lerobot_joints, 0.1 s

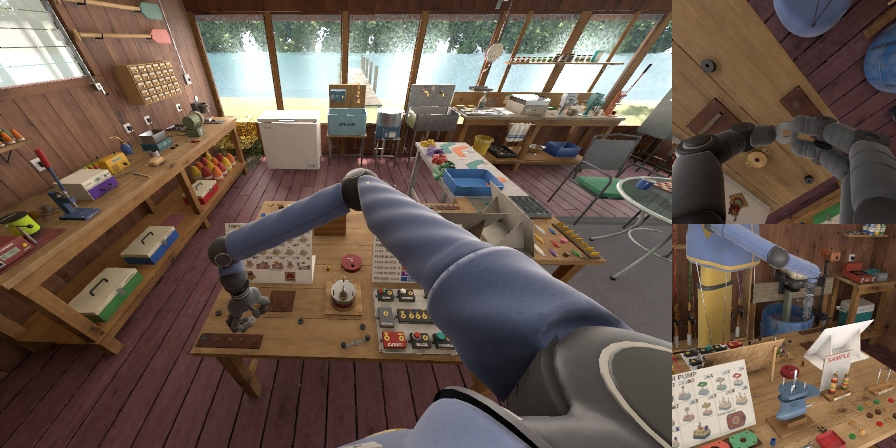R joints 80 11 -108 96 -71 -12 62, 653 102 114, 1 1 -100, -38 92 1, 17, tips 0 -21 158, 15 18 159, -15 20 160. Torso joints 923. Base. Camera 138 -33 937, 72 -29 -63, -37 -93 0
{"j1.pos": 80.4, "j2.pos": 10.8, "j3.pos": -107.7, "j4.pos": 96.3, "j5.pos": -70.9, "j6.pos": -12.2, "j7.pos": 62.4, "grip.pos": 11, "thumb_x.pos": 0.0, "thumb_y.pos": -20.6, "thumb_z.pos": 158.0, "index_x.pos": 15.2, "index_y.pos": 18.2, "index_z.pos": 159.2, "middle_x.pos": -15.2, "middle_y.pos": 19.7, "middle_z.pos": 159.9, "t1.pos": 922.9, "forward.pos": 0.0, "left.pos": 0.0, "turn_left.pos": 0.0}

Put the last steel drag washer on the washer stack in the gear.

{"j1.pos": 84.1, "j2.pos": 17.6, "j3.pos": -106.6, "j4.pos": 103.2, "j5.pos": -73.0, "j6.pos": -9.8, "j7.pos": 62.5, "grip.pos": 9, "thumb_x.pos": 0.0, "thumb_y.pos": -17.9, "thumb_z.pos": 157.1, "index_x.pos": 15.2, "index_y.pos": 16.8, "index_z.pos": 158.7, "middle_x.pos": -15.2, "middle_y.pos": 17.4, "middle_z.pos": 159.2, "t1.pos": 923.0, "forward.pos": 0.0, "left.pos": 0.0, "turn_left.pos": 0.0}
